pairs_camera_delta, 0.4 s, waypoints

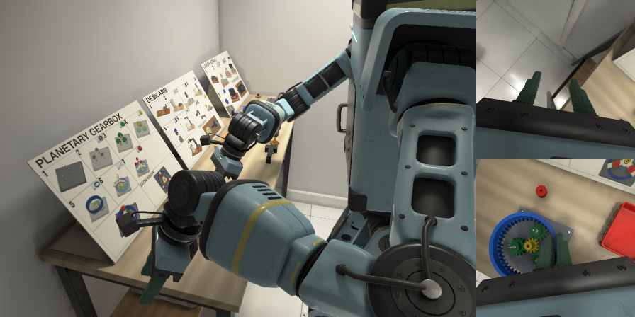R -79 93 860, -47 84 27, -36 -46 81, 6. L -161 222 527, -47 82 33, -23 -47 85, 50. Base. Camera 576, 0 -87 -49

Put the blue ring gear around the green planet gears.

R: position x=+0 y=+3 z=+1 rotation rx=+0.2 ry=+0.0 rz=+0.2 grip=-6 | L: position x=+0 y=+0 z=+0
